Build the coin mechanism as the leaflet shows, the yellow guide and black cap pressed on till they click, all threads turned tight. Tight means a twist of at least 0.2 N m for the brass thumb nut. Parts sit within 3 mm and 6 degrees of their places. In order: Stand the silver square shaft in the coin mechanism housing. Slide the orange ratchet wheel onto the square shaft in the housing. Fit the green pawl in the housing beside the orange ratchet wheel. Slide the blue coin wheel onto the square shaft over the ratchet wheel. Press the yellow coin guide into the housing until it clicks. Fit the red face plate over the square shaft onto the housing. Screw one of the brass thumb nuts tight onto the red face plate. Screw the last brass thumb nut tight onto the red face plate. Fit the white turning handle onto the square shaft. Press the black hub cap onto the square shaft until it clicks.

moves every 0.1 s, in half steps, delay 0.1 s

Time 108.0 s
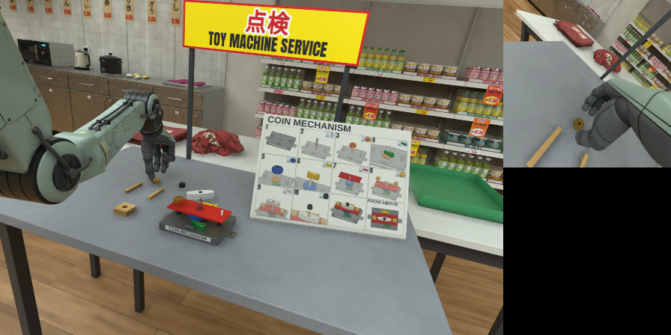C521 R432595470500600500509500600043t519526648i531587650m508588649r487548579e423549355

R500524500500496500500i500495500m500496500
R500512500t500503500i500495500m500496500
Rt500503500i500495500m500496500
Rt500503500i500495500m500496500
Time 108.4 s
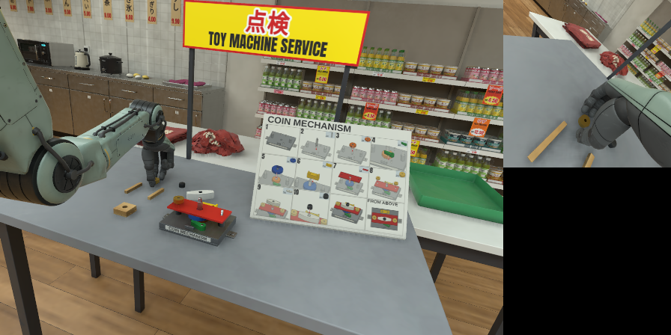C521 R432600470500600500503500600035t519528648i531581650m508583649r487548579e423549355

Rt500503500i500495500m500496500
Rt500503500i500495500m500496500
Rt500503500i500495500m500496500
Rt500504500i500495500m500496500
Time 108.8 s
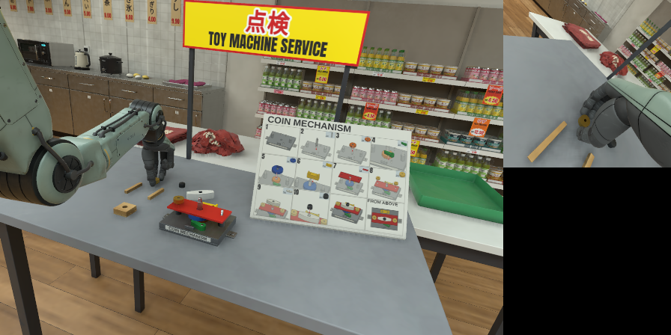C521 R432600470500600500503500600026t520532648i531575650m508578649r487548579e423549355

Ri500495500m500496500
Rt500499500i500500499m500496500
Ri499501499m500496500
R500502500m500496501
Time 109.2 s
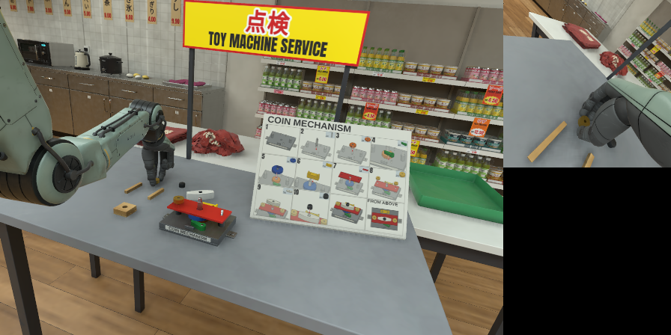C521 R432600470500600500504500600021t519533649i531572650m508573649r487548579e423549355

Rm500496500
Rt500504500m500500499
Rt501508499i500498500m500500499r500500497
Rt500507499r500500496
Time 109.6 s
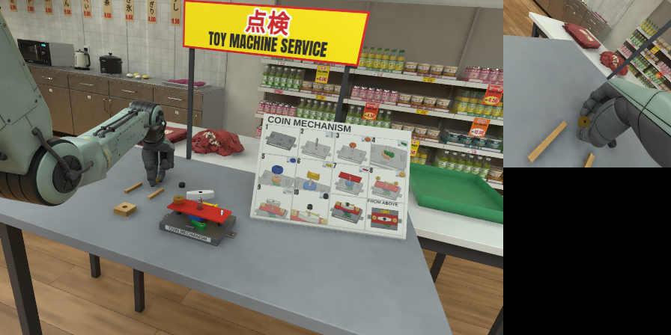C521 R432600470500600500504500600021t519532649i530573650m508570650r487548579e423549355

Ri500497499m500498499
Rt500505499i500496499m500497499r500500497
Rt501506499m500496499r500500497
Ri499496499r500500497
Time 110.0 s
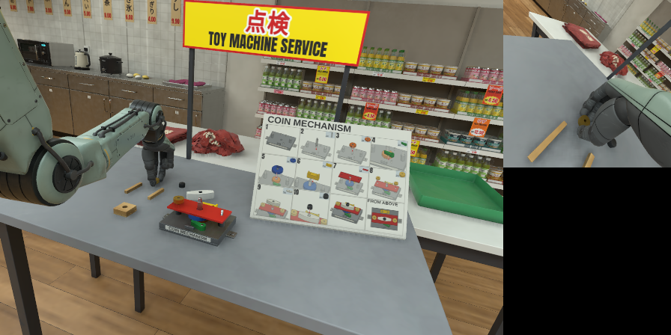C521 R432600470500600500504500600019t519534649i531573650m508571650r487548575e423549355

Rt501507499i499496499r500501497
Rr500501497
R500498498
R503490495r500501498
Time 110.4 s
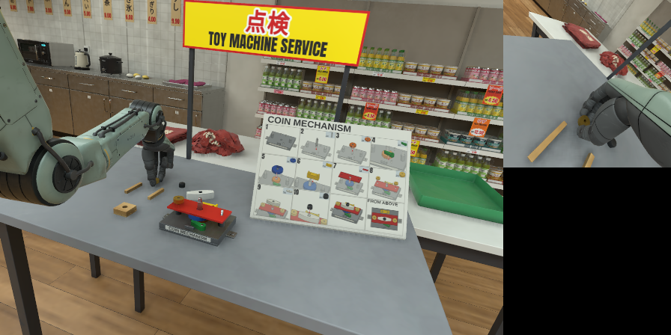C521 R432600470500600500504500600018t519534649i531573650m508570650r487549571e423549355

R512478488500498500500
R537462464500496500500
R559452438500494500500r500501498
R573450424500492500500t501508498i499495499m500496498
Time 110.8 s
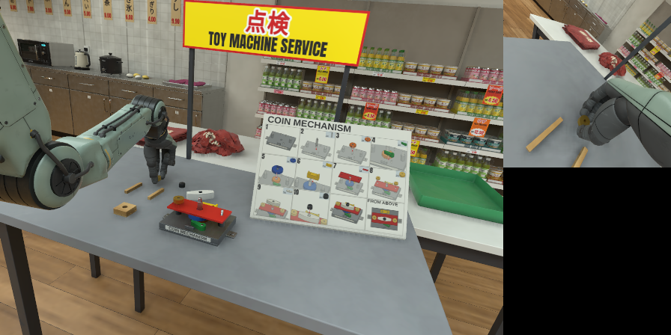C521 R436596466500600501502499600018t520534649i531573650m508570650r487550569e424550352

R578452419498490500500t501509498r500501499
R580458419498490500500t501511497i499494498m500495498
R582462418498490500500m500496498
R582466416498490500500
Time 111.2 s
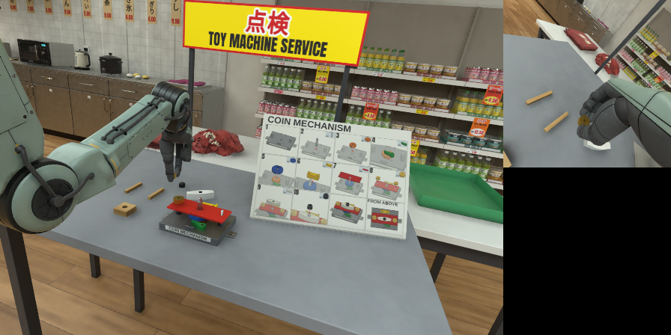C521 R452585449500600501495499600018t520535649i531573650m508570650r487551568e428552342

R584466414498492500500
R584472414498492500500
R584478414498490500500
R584486414496490499500
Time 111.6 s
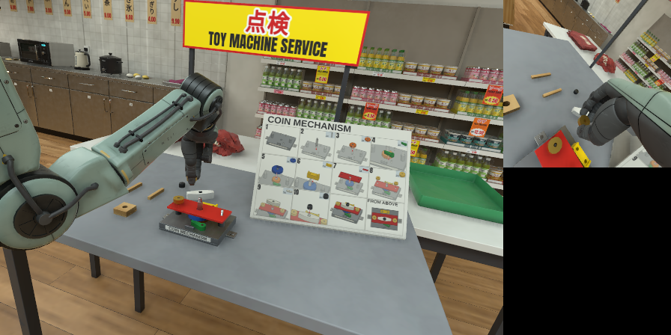C521 R470578431500600502489498599018t520535649i531573650m508570649r487551568e431553336

R582496416496492499500
R568514431498492500500
R551530450498494500500
R528530471498496500500
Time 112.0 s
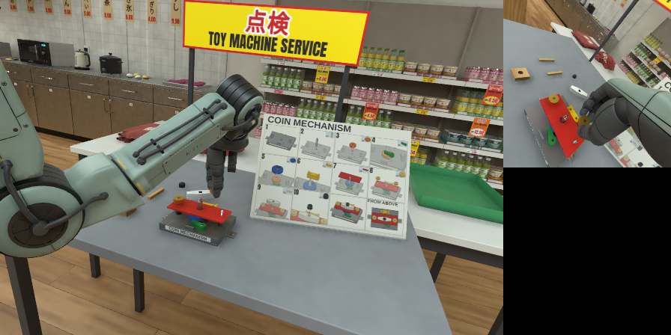C521 R487578413500600501482499598018t520535649i531573650m508570649r487551568e436553334

R511522490
R502512498t500508498i499495499r500501499
Rt500507498i499496499m500497499
hold
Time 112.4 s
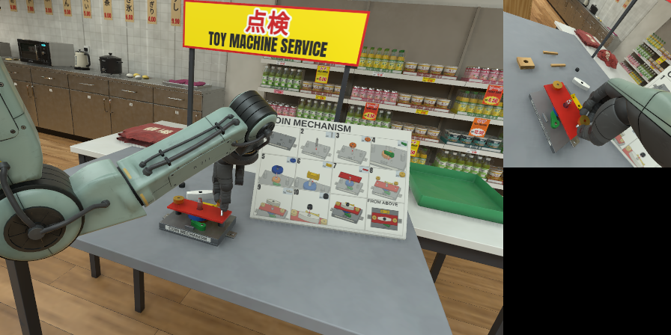C521 R491583409499600500480499598018t520535649i531573650m508570649r487552568e436553333

Rr500499501
R500500500
R502504502
R502508502
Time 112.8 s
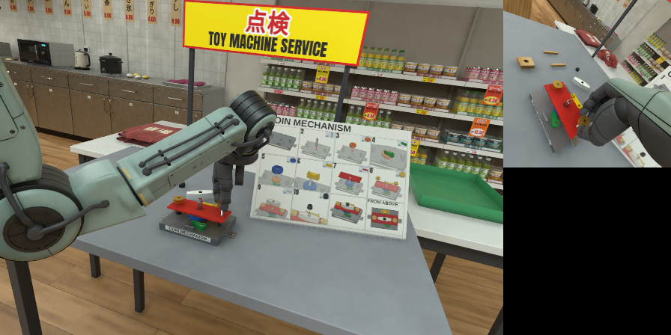C521 R491583409500600500480500598018t519534648i530573650m508570650r487551568e436553333

R502510500
R500512500
R500512500
R500510500
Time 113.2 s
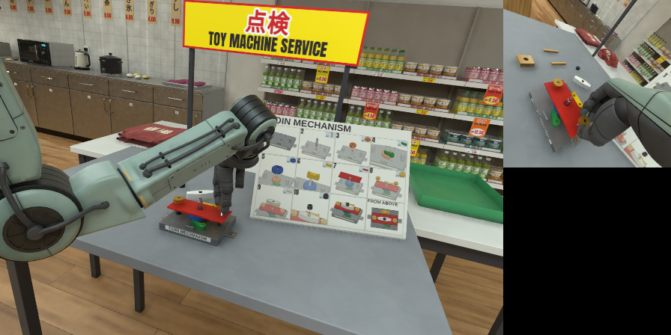C521 R491585409499600500480500598018t519534648i530573650m508570650r487551568e436553333

R500510500
R500510500
R500506500
Rt501509498i500495498
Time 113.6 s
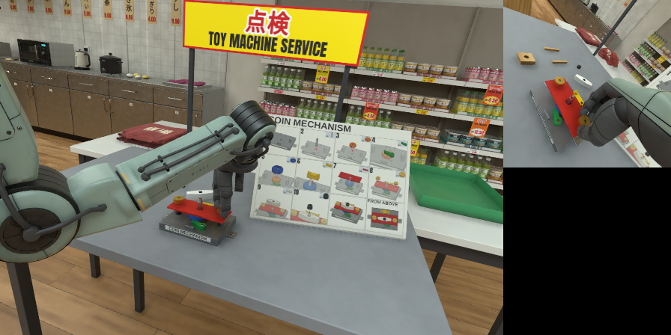C521 R491587409499600500480500598018t519534648i530572650m508570649r487551568e436553332

R500504502t501510498
Rt501511498m499497499r500501499
R500500500i499495499
hold
hold
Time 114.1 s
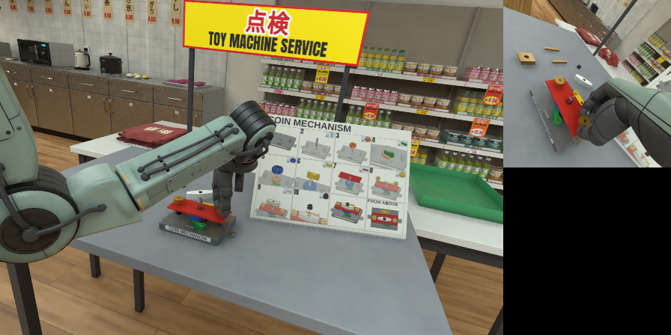C521 R491587409500600500480500598017t520535649i531572650m508570649r487552567e436553332

hold
Rt501509498
Rt500504499i500498499m500499499
Rt500499500i500501500m500501500
hold
Rt500499500i500501500m500501500
Ri500501500m500501500
Rt500498500i500503500m500503500
Rt500494500i500507500m500508500r500499502
Rt500491500i500510500m500513500r500497507
Rt500493500i500509500m500512500r500497508
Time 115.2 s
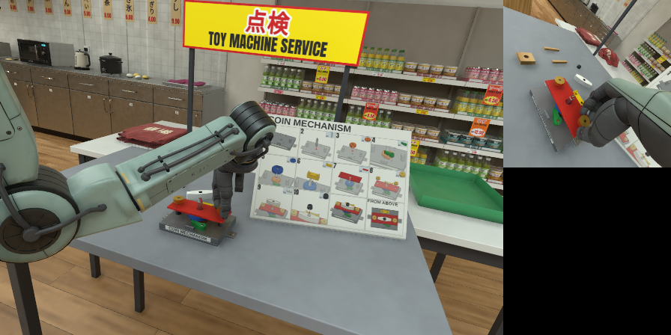C521 R491587409500600500480500598026t519530649i531577650m508574649r487552568e436553332

Rt500498500r500498508
Rt500501500r500499506
Rm501501500
R497502509
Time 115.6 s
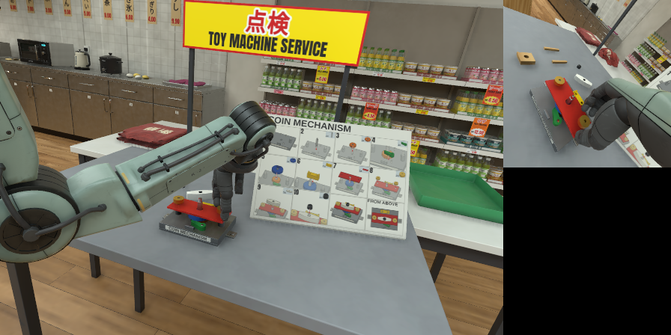C521 R491587409500600500480500598042t519525649i531586650m508586649r487548577e435553332

R493506517t500501500r500500501
R481504519
R468502517
R468502525
